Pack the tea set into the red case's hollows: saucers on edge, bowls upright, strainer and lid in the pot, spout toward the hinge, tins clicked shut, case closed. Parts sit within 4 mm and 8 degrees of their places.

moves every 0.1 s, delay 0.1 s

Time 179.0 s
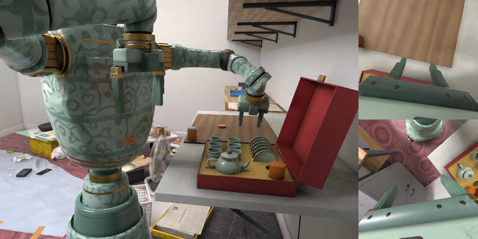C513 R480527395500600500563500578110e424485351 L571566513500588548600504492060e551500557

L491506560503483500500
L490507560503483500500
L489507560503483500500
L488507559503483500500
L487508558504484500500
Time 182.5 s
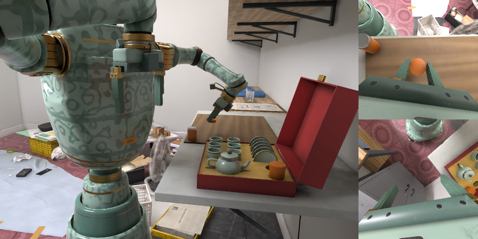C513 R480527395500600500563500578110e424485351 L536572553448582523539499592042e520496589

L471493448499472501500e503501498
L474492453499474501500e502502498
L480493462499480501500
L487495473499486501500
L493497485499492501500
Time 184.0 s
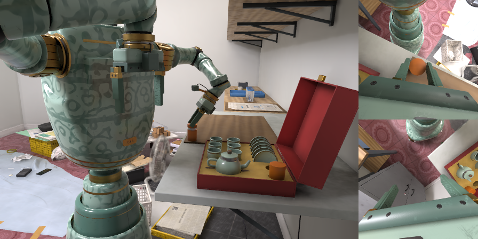C513 R480527395500600500563500578110e424485351 L513571525443582495491500600042e520496589

L500506500
L499506500
L499505500
L499506500
L499508500
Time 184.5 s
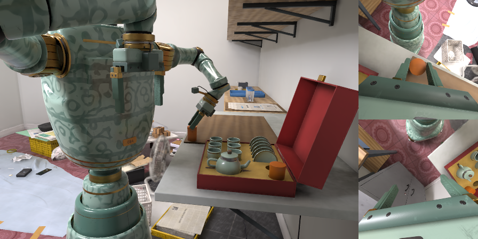C513 R480527395500600500563500578110e424485351 L513573525443582495491500600042e521496589

L499509500
L499509500
L499508500
hold
hold
L502496498500498499500
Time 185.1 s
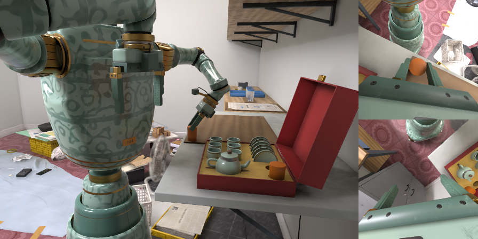C513 R480527395500600500563500578110e424485351 L513574525442581496492499600042e522497588

L506486494500497500500
L514479484499494500500
L523478474499491500500
L528477464500488501500
L530475457499485500500
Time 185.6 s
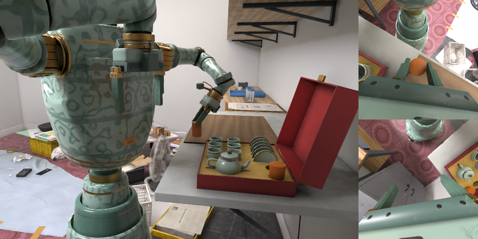C513 R480527395500600500563500578110e424485351 L521566516443582489480500598042e527497585

L530476453498484500500
L530478452498483500500
L532482451499482500500
L534487450500482500500e527501471
L534491450500482500500
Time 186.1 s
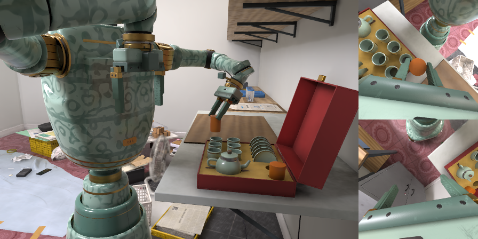C513 R480527395500600500563500578110e424485351 L538555490449581471451500587042e541500571

L535494450500482499500
L535496450500482499500
L535496450500482499500
L535495450499482499500
L535495450499482499500
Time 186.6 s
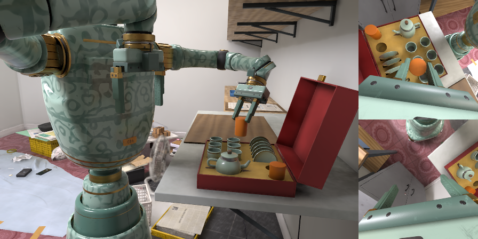C513 R480527395500600500563500578110e424485351 L558552463461582458425499567042e553501551

L535499452499483499500
L533504455500484498500e510499463
L525507466500487498500e507499470
L517508478500491498500
L509505490500495499500
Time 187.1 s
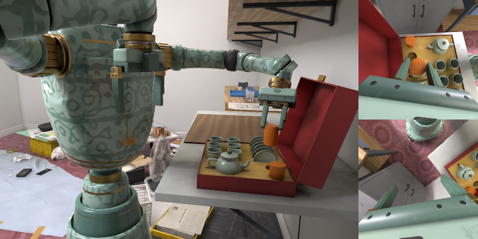C513 R480527395500600500563500578110e424485351 L574553440474582449410499544042e559501533

L503502498
hold
hold
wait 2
L494501490
L489502480
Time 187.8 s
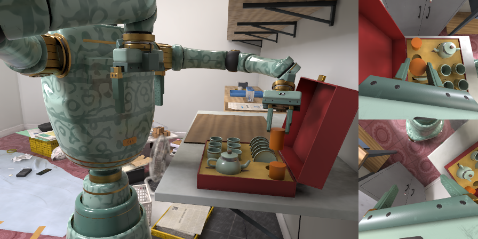C513 R480527395500600500563500578110e424485351 L576554438476582448409500541042e559501531

L489504479
L492506485
L495511493
L498514498
L500515500
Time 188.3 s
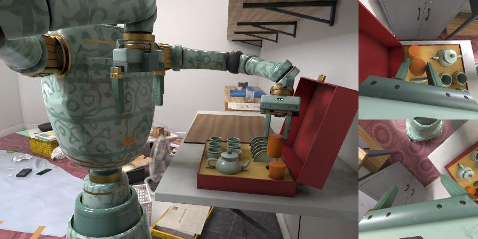C513 R480527395500600500563500578110e424485351 L571559430476582448409500542042e559504526

L500516500
L500516501
L500516501
L500516500
L499516500
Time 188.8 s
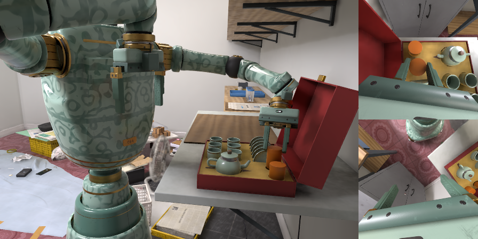C513 R480527395500600500563500578110e424485351 L572567430476582448409500542042e559508525

L499512500
L500508501
L500503501
hold
hold
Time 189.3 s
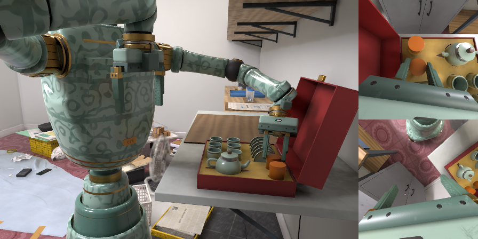C513 R480527395500600500563500578110e424485351 L572573430476582448409500541042e559511524

L500500500500500501510
L500500500500500501509
L499500500500500500500
hold
L500493501
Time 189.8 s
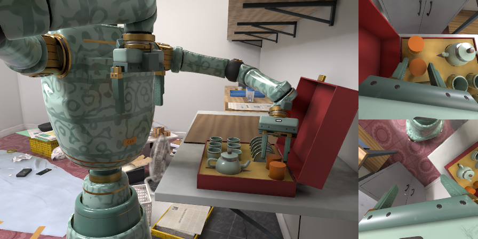C513 R480527395500600500563500578110e424485351 L571573430476582448409500541051e559511524

L501482501500501499500
L505471502503503494500
L512464505506506486500
L517462507509510481500
L518464508511512478500e501467491
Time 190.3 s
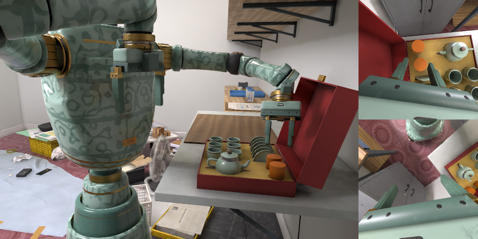C513 R480527395500600500563500578110e424485351 L576558432487589457414512550051e560500524

L517467508512512477500
L515470509512513477500
L514471509512513477507
L514469509512514477500
L513465507512515477500
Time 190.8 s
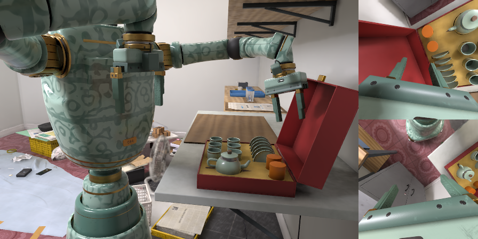C513 R480527395500600500563500578110e424485351 L585541437520595477440530574058e559486520

L511461506511516478500
L510461506511516479500
L510463505511516479500
L511467505512516478500
L511472505512515478500
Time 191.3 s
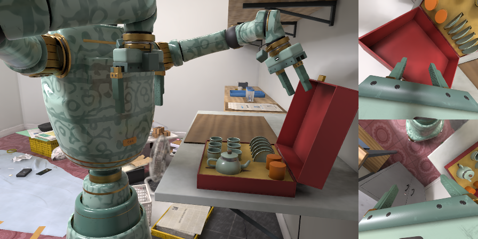C513 R480527395500600500563500578110e424485351 L592520440552584486479529594058e557476520

L512476505512513478500
L513481506512512477500
L514484506512511477500
L513485505511510479500
L510487505508508482500
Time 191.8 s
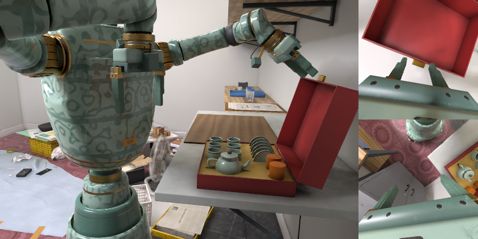C513 R480527395500600500563500578110e424485351 L599510443579560487510508599058e556475522

L506490504506506487500
L503493502504503493500
L501496501501501497500
hold
hold
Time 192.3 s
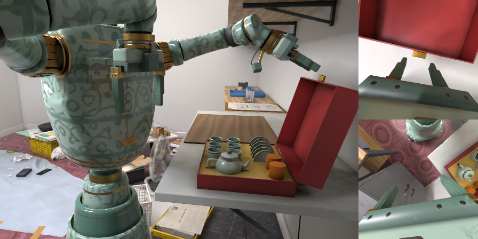C513 R480527395500600500563500578110e424485351 L601507444585550485517500599058e556476524

hold
L505504499e500500498
L511508498e501503498
L514510499e502506498
L513510499
L510509499
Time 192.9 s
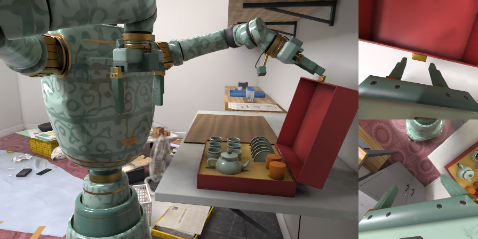C513 R480527395500600500563500578110e424484351 L606510443585550486516500599058e557478523

L507507499
L504504499
hold
hold
L499499501500500500478
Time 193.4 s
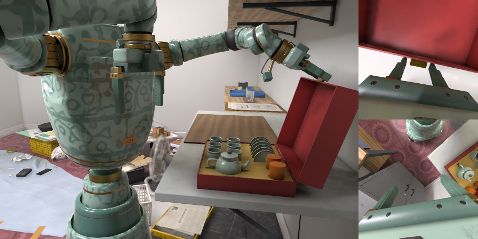C513 R480527395500600500563500578110e424485351 L609513442585550485517500599058e557479523

hold
hold
hold
L499499500500500500495
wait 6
L487496502500501502500
L475493505501501504500
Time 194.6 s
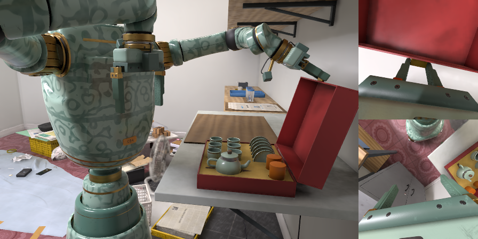C513 R480527395500600500563500578110e424485351 L608513443585551485517500599040e557479523

L461493507501500507500
L452494509501500510500e494481505
L447498509502501512500
L446503509502500512500
L445508509501500512500
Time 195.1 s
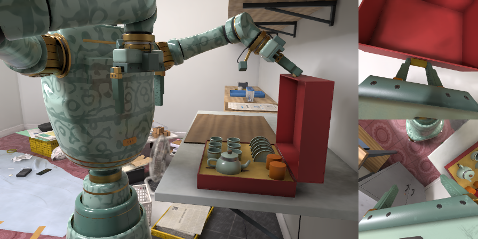C513 R480527395500600500563500578110e424485351 L585511447577563487517499599040e554470525

L445513510502501513500
L447519509502501513500
L449523509502500513500
L451528509501500514500
L453531508502500514500
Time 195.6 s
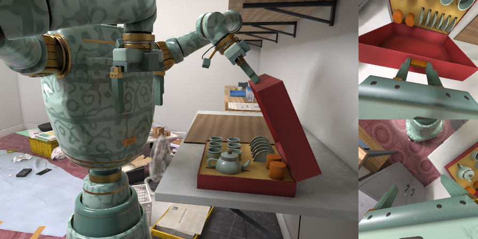C513 R480527396500600500563500578110e424485351 L559518451564576489517499598040e552463523

L455534508502500513500
L457536507501501513500
L459540507502500513500
L462543506502500514500e509523483
L467546505502501514500e513534486
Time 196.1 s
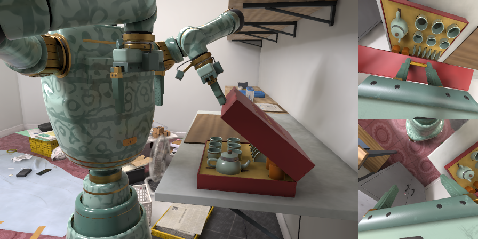C513 R480527395500600500563500578110e424485351 L533539456545589493517500599040e553467511

L472547505502501514500
L477549504502501513500
L482548503501501512500
L488538502500500510506
L492528501500501507505
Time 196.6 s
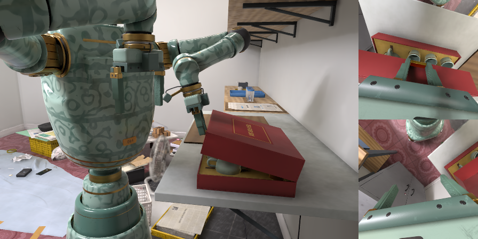C513 R480527395500600500563500578110e424485351 L521562458526597496517499599040e557484505

L495521501501501506500
L496518500500500505500
L497513500
L497508500500501502500
L498505500500501503500
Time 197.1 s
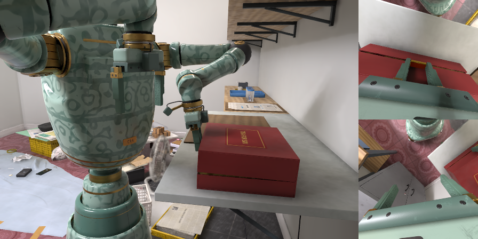C513 R480527396500600500563500578110e424485351 L519575458517598497517500599040e558495506

L498503500
L498503500
L498504500
L498506500500500502500
L497507500
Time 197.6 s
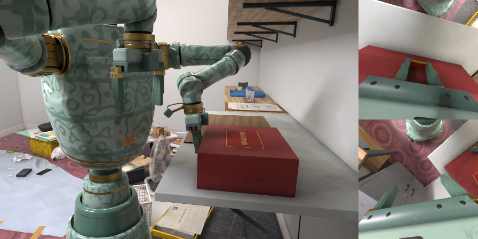C513 R480527396500600500563500578110e424485351 L519576458516599498517500599040e558496507

hold
hold
L500500500500500500500
hold
hold
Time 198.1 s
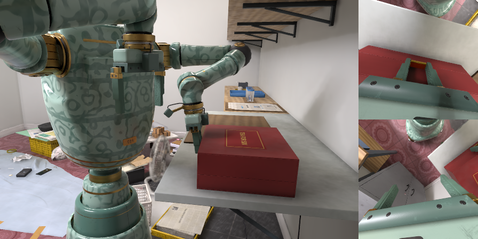C513 R480527395500600500563500578110e424485351 L518576458515599498517500599040e558496507

hold
hold
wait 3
L500500500500500500520
hold
hold
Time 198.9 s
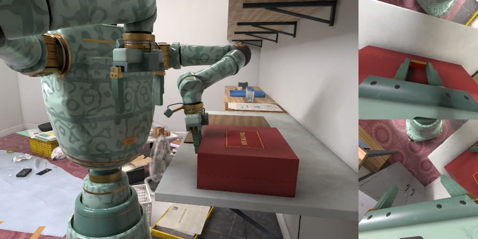C513 R480527395500600500563500578110e424485351 L519576458515599498517500599060e558496507

L499499501
L499498501
L497492500500500502500
L494483500
L490469502
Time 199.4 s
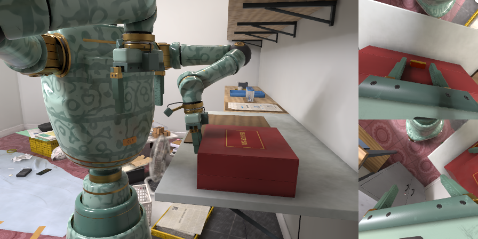C513 R480527395500600500563500578110e424485351 L518573458514599498517500599060e558493507

L486459503
L484456503
L483458504
L485467503
L489477502500501500500
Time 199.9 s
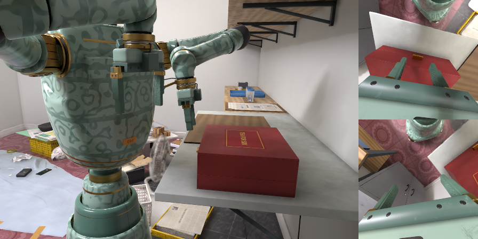C513 R480527395500600500563500578110e424485351 L510552459514599497517500599060e554474506

L495488501
L499497501
hold
hold
hold
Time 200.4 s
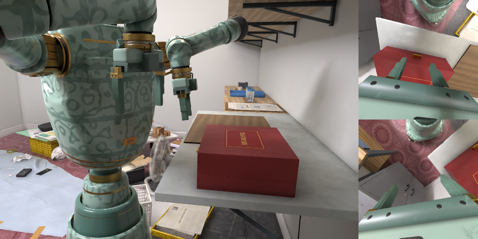C513 R480527395500600500563500578110e424485351 L508548460514599497518500598060e554471506

hold
hold
hold
hold
hold
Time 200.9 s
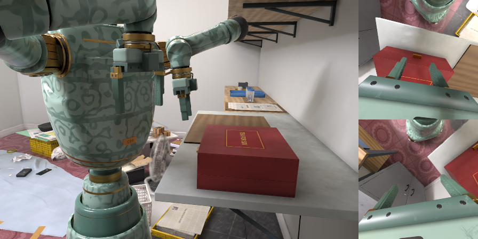C513 R480527395500600500563500578110e424485351 L508548460514599497518500598060e554471506

done
